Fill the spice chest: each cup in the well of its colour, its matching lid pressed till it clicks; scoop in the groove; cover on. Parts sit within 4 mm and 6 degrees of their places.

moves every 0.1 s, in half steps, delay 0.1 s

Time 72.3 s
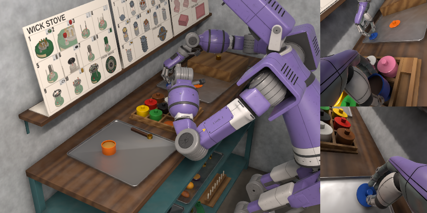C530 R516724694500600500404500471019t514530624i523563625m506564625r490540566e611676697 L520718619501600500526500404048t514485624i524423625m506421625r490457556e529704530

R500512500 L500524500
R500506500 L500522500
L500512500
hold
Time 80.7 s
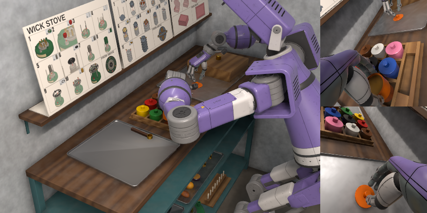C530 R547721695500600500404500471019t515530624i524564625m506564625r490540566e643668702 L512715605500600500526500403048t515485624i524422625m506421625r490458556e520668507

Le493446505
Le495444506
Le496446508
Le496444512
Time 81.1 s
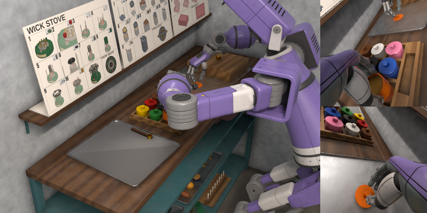C530 R547722695500600500404500471019t515530624i524564625m506564625r490540566e643668702 L512715605500600500526500403048t515485624i524422625m506421625r490458556e518656507

Le496450512
hold
hold
hold
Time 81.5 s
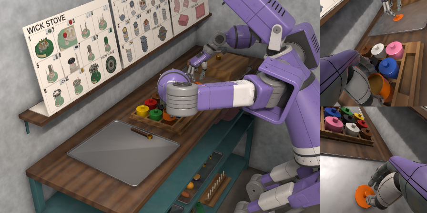C530 R547722695500600500404500471019t515530624i524564625m506564625r490540566e643668702 L512715605500600500526500403048t515485624i524422625m506421625r490458556e518647509

hold
R502510499 L501510502
R502520499 L501522502
R500524500 L500528500
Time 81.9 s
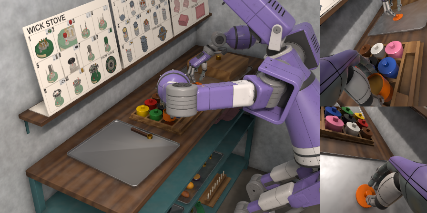C530 R548723695500600500404500471019t515530624i524564625m506564625r490540566e643668702 L512717605500600500526500403048t515485624i524422625m506421625r490458556e518647509

R500520500 L498526501e496504505
R500512500 L500524500
R500504500 L500520500
L500512500
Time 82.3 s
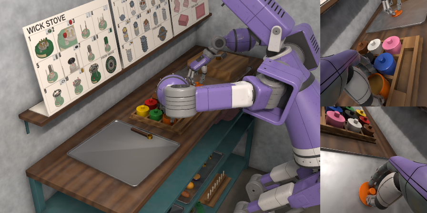C530 R548726695500600500404500471019t515530624i524564625m506564625r490540566e643670702 L512722605500600500526500403048t515485624i524422625m506421625r490458556e517649511

R500502500
hold
hold
Rt500501500i500498500m500498500 Lt501487499i499508499m500506499r500499500
Rt500504500i500496500m500496500 L500500500t500496500i500503500m500502500
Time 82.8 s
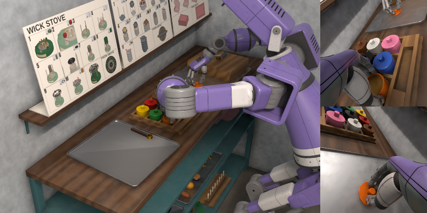C530 R548727695500600500404500471019t515530624i524564625m506564625r490540566e643670702 L512723605500600500526500403048t515485624i524422625m506421625r490458556e517650511

Ri500495500 Lt500501500i500499500m500499500r500501500
Ri500495500m500496500 L500498500t500501500i500498500m500498500r500501500
Rt500498500i500495500m500496500 L500496500t500501500i500498500m500498500
Ri500495500m500496500 L500492500t500502500i500498500m500498500
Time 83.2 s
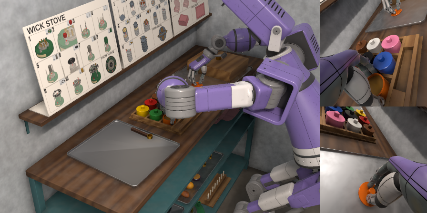C530 R548726695500600500404500471012t515533624i524559626m506559625r490540566e643670702 L512723605500600500526500403052t515487624i524421625m506419625r490458556e517650511

Ri500494500m500496500 L500488500t500505500i500494500m500495500r500500501
Ri500499500m500495500 L500484500t500496500i500503500m500503500r500502510
L499478498500498500500t500490500i500510500m500510500
L496476498500494500500t500487500i500512500m500512500
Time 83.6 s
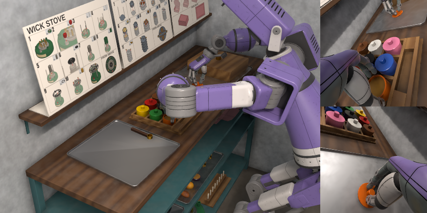C530 R547726695500600500404500471011t515529624i524555626m506555626r490540566e643670702 L512720605500600500526500404054t515488624i524419625m506418625r490460561e517649510

Rt500507499i499495499m500498499r500500499 L488476493500482500500t500488500i500512500m500512500
Rt501512497i498492498m500496498r500500497 L480478489500470500500t500489500i500510500m500511500
Rt501514496i498491497m500495497 L473482482500462500500t500492500i500505500m500505500
R500498500t501512496i498493497r500500497 L467488476500460500500t500496500i500504500m500505500
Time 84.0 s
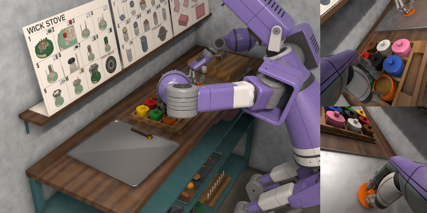C530 R548726695500600500404500471008t515531624i524554626m506554625r490540564e643670702 L509715603500600500541500409024t515473625i524434625m506434626r490460566e518648509

R500486500t501513496i499492497m500494497r500500497 L463494474500460500500t500499499m500502499e505498489
R498470494t501513497 L463498474500460500500t501494498i499505499m500505498r500500499
R487460470r500500497 L463500474500460500500t500498499i499501499m500501499r500499500
R474460440 L462502473500460500500t500493498i499503499m500503499r500499498
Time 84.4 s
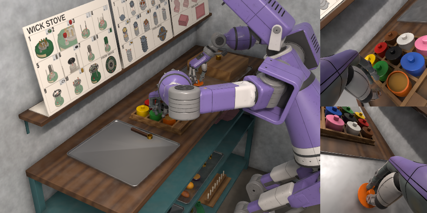C530 R547723694500600500404500471007t515531624i525553625m507554625r490540561e643668702 L501714598500600501566500425015t515468623i524438625m506438624r490460566e519648506

R464466415t501514496r500501497 L460500474500460500500t501490498i499504499m500504499r500500497
R460476402e448504502 L460500474498460501500t501488497i500505499m500505499r500500497
R456482397t502517495i497492497m499492496r500501498 L463500474498460501500t500506502i501497501m500497501r500501502
R457484394t502518494i497491497r500501498 L464498476500462500500t499510503m500495502r500500503
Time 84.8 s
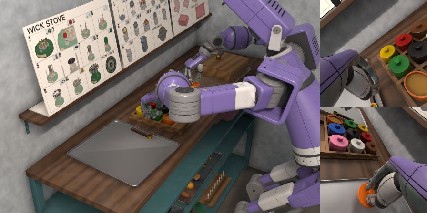C530 R540716676500600500404500471007t515531624i525553625m507554625r490541558e636669702 L493714592500600500585500447001t516458621i523442624m506442623r490460563e520649505

R457484394 L463498474500462500500e497496507
R458484396r500501499 L460500474498460501500e495492511
R457484394r500501499 L460500474498460501500
R456484392 L460500474500460500500
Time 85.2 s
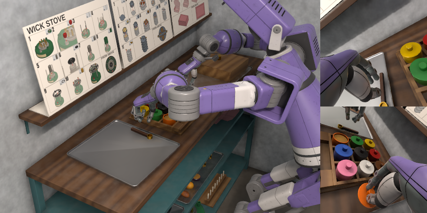C530 R531713653500600500404500471006t515532624i525553626m506554625r490542556e620672700 L485714587500600500597500474017t515469624i524437625m506437625r490460566e519648506

R457484394 L463500474500460500500
R456484397 L464500476500460500500
R457484398e407500452 L468500478498462501500
R458484396e408494444 L468500478498462501500e492494520
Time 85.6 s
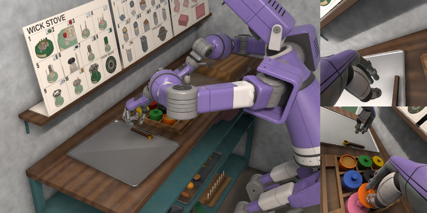C530 R522710631501600500404500471006t515532624i525553626m506554625r490543556e599675692 L477714581500600501600500503017t515469625i524437625m506437625r490460566e518649509

R459486397e414494438 L472498480500460500500
R463492407 L473498482500460500500
R471510425 L477502484500462500500
R479526451 L478500486500466500500
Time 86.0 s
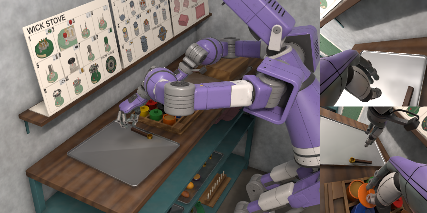C530 R513707610501600500404501471006t515532624i525553626m506554625r490543556e581674679 L471713577500600501595500532017t515469625i524437625m506437625r490460566e516648513

R490532475 L483500490500470500500
R497528492 L484498491498472501500
R500516500 L487500492498478501500
L490500492500482500500
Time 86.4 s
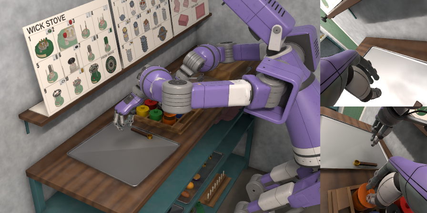C530 R511713605500600500404500471006t515532624i525553626m506554625r490543556e577678673 L467713575500600500586500552017t515469625i524437625m506437625r490460566e515649517

L494500495500488500500
L495500496500492500500
hold
hold
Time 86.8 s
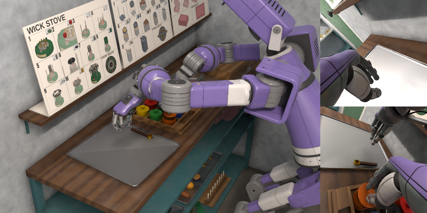C530 R511714605500600500404500471006t515532624i525553626m506554625r490543556e578678674 L466714574500600500581500559017t515469625i524437625m506437625r490460566e514650519

hold
R497512499
R494524502
R496528501
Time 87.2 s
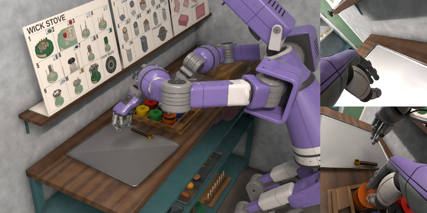C530 R511715605500600500404500471006t515532624i525553626m506554625r490543556e578678673 L466714574500600500581500559017t515469625i524437625m506437625r490460566e514650519

R498524501
R500524500
R500528500t502513496i498493497m499494497
R500528500t501505499i499498499m500498499
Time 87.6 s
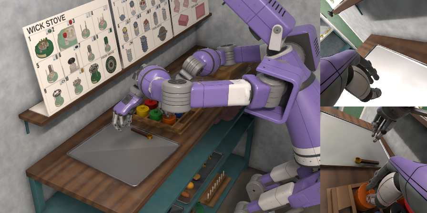C530 R510718605499600499404499471006t515531624i525552626m506553625r490543556e578681673 L466713574500600501581500559017t515469625i524437625m506437625r490460566e514650519

R501524502t500501500i500501500m500501500
R501512502t500499500i500503500m500502500
R501496502m500502500e498490504
R501482502i500503500m500502500 L498500501e499494503
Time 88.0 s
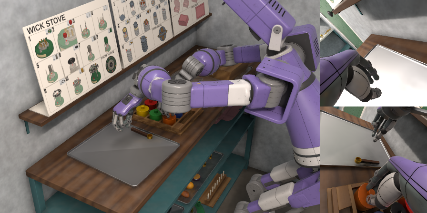C530 R511718605500600499404500471009t515530624i525553625m506555625r490543556e578681673 L466714573500600500581500559017t515469625i524437625m506437625r490460566e514650519

R502466503t501496500i500505500m500505500r500500501 Le499492506
R511456524t500491500i500515500m500513500r500498505
R524458549t500490500i500516500m500514500r500497506
R536472575500502500500t500495500i499512500r500497507
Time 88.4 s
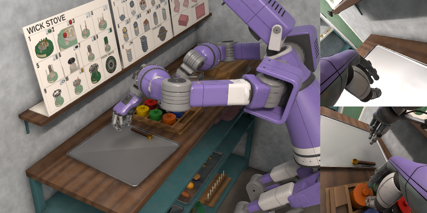C530 R512711609500600500404500471024t515524624i525563625m506564625r490542558e579677675 L466713574500600501581500559017t515469625i524437625m506437625r490460566e514649520

R547486594t500500501r500499506
R551494600t500502500i499501500
R549496597500502500500e590488562
R550498602e593480555
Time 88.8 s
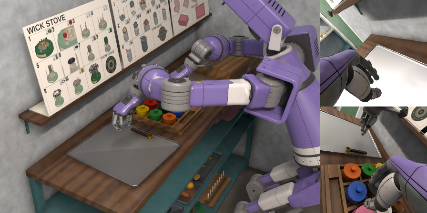C530 R522708628500600500404499472034t515522625i524571625m506571625r490540565e593675688 L466713574500600501581500559017t515469625i524437625m506437625r490460566e514649520

R549496600
R550496602
R550498602499502498500
R549496600
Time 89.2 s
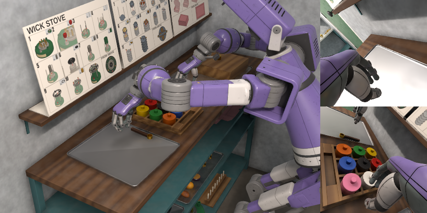C530 R532707649499600500404499473034t515522624i524571625m506571625r490540565e614672699 L466713574500600501581500559017t515469625i524437625m506437625r490460566e514649520

R550498602502502499500
R549498597502502499500
R548496598 L501502502500498500500
R549496600 L507506514500492500500
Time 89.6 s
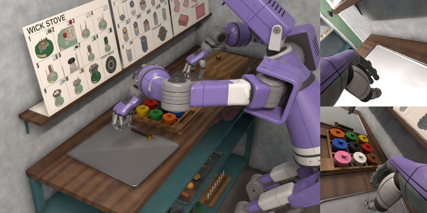C530 R543707671500600500403500474034t515522624i524571625m506571625r490540565e633668702 L466713574500600501581500559017t515469625i524437625m506437625r490460566e514649520

R550496602500502500500r500500501 L514510531500484500500
R550498602 L524518554500476500500
R550498602500502500500 L533526570500472500500
R549498600 L533530570500472500500e490520589
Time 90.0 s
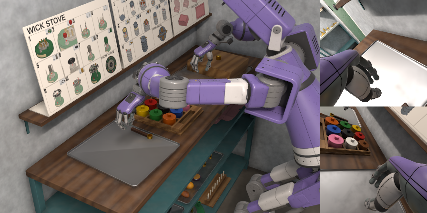C530 R553706692500600500403499475034t515522624i524571625m506571625r490540566e648663702 L470716582500600501572499569018t515469625i524437625m506437625r490460566e512650527

R550496602502502499500e534478494 L527530561499474498500e497516582
R550496599501502497500 L517526539500482500500
R550494602 L509522520500490500500
R550500599500502500500 L503516505
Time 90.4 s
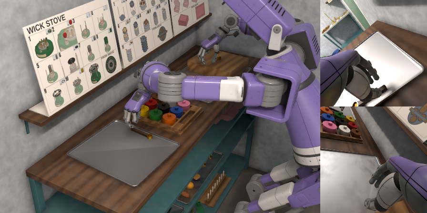C530 R563705713500600500403500476034t515522624i524571625m506571625r490540566e656659700 L475722593500600501560500580018t515469625i524437625m506437625r490460566e511654543

R549496600 L501504502
R549496597502502499500 L500500500500500500500
R546498592
R537502576502502499500 L500500500
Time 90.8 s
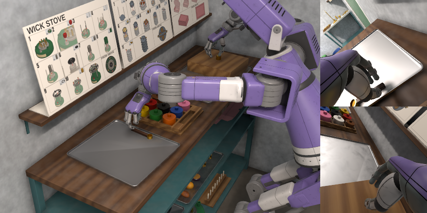C530 R574704734500600500403500478034t515522624i524571625m506571625r490540566e656659700 L475723593500600500559500580018t515469625i524437625m506437625r490460566e511655544

R528508559
R519512538500502500500
R510514522
R504510509
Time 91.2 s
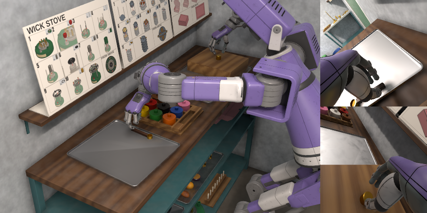C530 R579706745499600499402499479034t515522624i524571625m506571625r490540566e653661701 L475723593500600500560500580018t515469625i524437625m506437625r490460566e511655544

R501504502502500499500
hold
hold
L500510500
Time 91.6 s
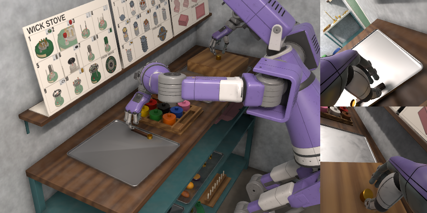C530 R580707746500600500402500479034t515522624i524571625m506571625r490540566e652661701 L475723593500600500560500580018t515469625i524437625m506437625r490460566e511655544

L502520499
L502524499
L499518498t500496500i500502500m500503500
L499514498t500494500i500505500m500505500
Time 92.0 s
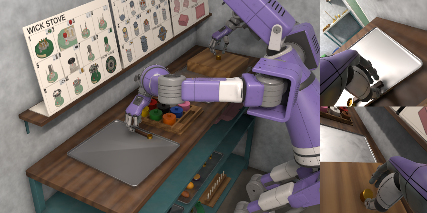C530 R580707746500600500402500479034t515522624i524571625m506571625r490540566e652661701 L475726593500600500560500580017t515469624i524437625m506437625r490460566e511657544

Lm500505500
Lt501494500i500505500m500505500
L499516496t501493500i500505500m500505500
Lt501492499i500505500m500505500
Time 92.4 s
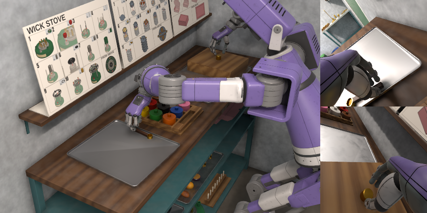C530 R580707746500600500402500479034t515522624i524571625m506571625r490540566e652661701 L475726593500600501560499580009t514467625i524442625m506443625r490460566e511657544

Lt501491499i500505500m500505500
Lt501494498i500501500m500501499
Lt502487496i499503498m500503497r500500499
L499510496m500503498r500500497
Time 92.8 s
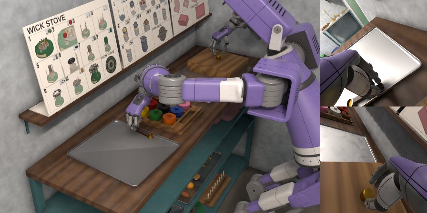C530 R580707746500600500402500479034t515522624i524571625m506571625r490540566e652661701 L475726593500600502560499580006t514466626i524446626m506445626r490460566e511657544

L499502496i499503499m500504499
L501488497498504501500t501489497r500500497
L508476502498510501500t501492498r500499498
R500500500 L521468510499520503500t501492497i499502499m499505497r500499498
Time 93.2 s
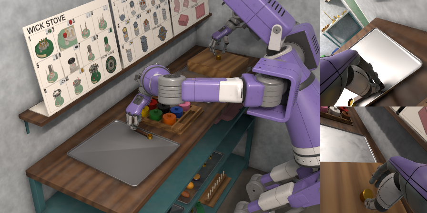C530 R579707746500600500402500479034t515522624i524571625m506571625r490540566e652661701 L475725593500600501561499579000t515458624i523448625m507445626r490460563e511657544

L536466517502532503500t501491497i499503499m499506497r500499498
L549472522504538502500t501490497r500500497e500474478
L556476525504538502500t502489496i499504498m500507496r500500497e500476483
L561482526504538502500t502488495e501482487
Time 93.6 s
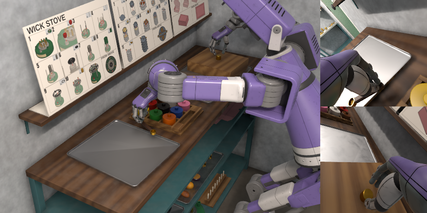C530 R580707746500600500402500479034t515522624i524571625m506571625r490540566e652661701 L484718597498600503578500563000t515458624i523448625m506445626r490459560e511652540

L560484527504538502500t502487495i499505498m499508496r500499498
L560484527504538502500t502486494
L561482526503538501500t502485494i499506498m499510495r500499498
L562482528504540499500
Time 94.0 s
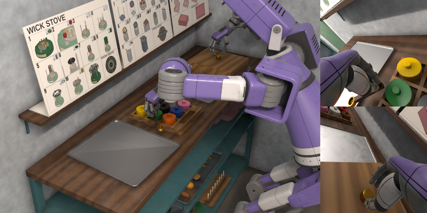C530 R580707746500600500402500479034t515522624i524571625m506571625r490540566e652661701 L496715603497600506592500539000t514457623i523448625m506445626r490458557e511649538

L561484529504540499500
L560484527504540499500e502486503
Re502496499 L560482527506538501500e499482503
L561482526504538499500e502484506
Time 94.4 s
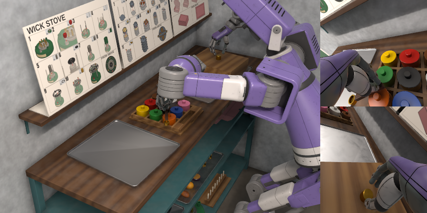C530 R579707746500600500402500479034t515522624i524571625m506571625r490540566e652661701 L509711609499600510599500510000t515457623i523449624m507445626r490457556e512647537

L560482527504538499500
L560484527504540499500
L561482529504540499500
L560486527503538498500
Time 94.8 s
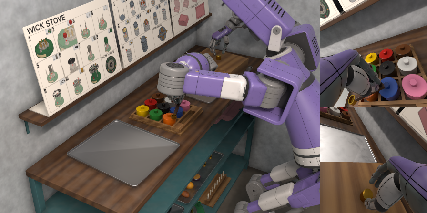C530 R580707746500600500402500479034t515522624i524571625m506571625r490540566e652661701 L522707615502599513598501482000t515457623i523449624m507445626r490457556e512644538

L558492528505538497500
L547506523505538497500e499502503
L537524516503534498500
L519534506502520499500
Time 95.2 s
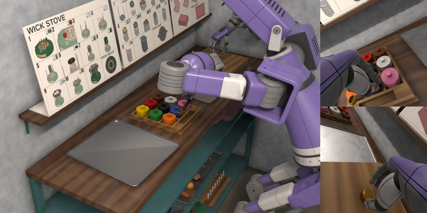C530 R580707746500600500402500479034t515522624i524571625m506571625r490540566e652661701 L534707620507599514589500455000t515457623i523449624m507445626r490457556e512644540

L507538503
L498534501
L500528500502500499500
L500520500
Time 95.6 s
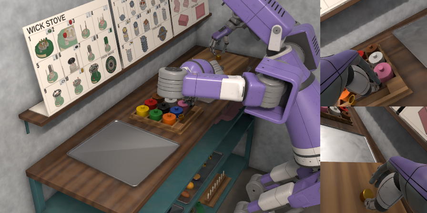C530 R580707746500600500402500479034t515522624i524571625m506571625r490540566e652661701 L535714621508599514587500450000t515457623i523449624m507445626r490457556e511649541

L500512500
hold
L500502500
hold
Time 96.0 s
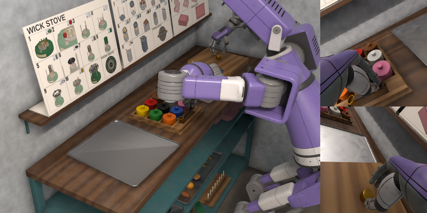C530 R580707746500600500402500479034t515522624i524571625m506571625r490540566e652661701 L535717621508599515587500450000t514457623i523450624m507445626r490457556e511652541

hold
L500500500500494500500
L498498501500490500500
L498498501500488500500e501492516
L497500499500488500500
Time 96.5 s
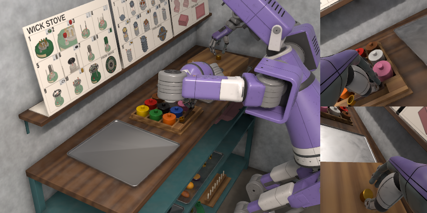C530 R580707746500600500402500479034t515522624i524571625m506571625r490540566e652661701 L535716621508599515589500454000t514457623i523450624m507445626r490457556e511652542

L499500498500490500500
L500500500500492500500
hold
L500500500498498501500
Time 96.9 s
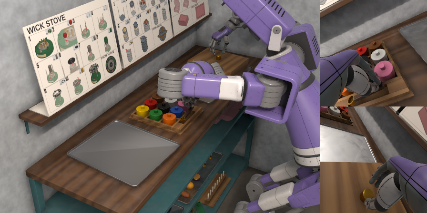C530 R580707746500600500402500479034t515522624i524571625m506571625r490540566e652661701 L535716621507599516592500461000t514457623i523450624m507445626r490457556e511651544

hold
L498498501500500500500
hold
L500500500
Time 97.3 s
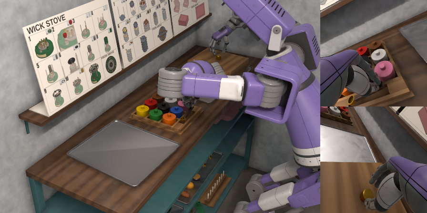C530 R580707746500600500402500479034t515522624i524571625m506571625r490540566e652661701 L535716621506599515592500461000t514457623i523450624m507444626r490457556e511651545

R500502500 L500502500498500501500t503482492i498506497m498512494
R500516500 L501508502493500505500t505471485i497512494m498517491
R501530502 L502514503487500509500t505468482i497513493m498518489
R501532502 L502520503m499519489
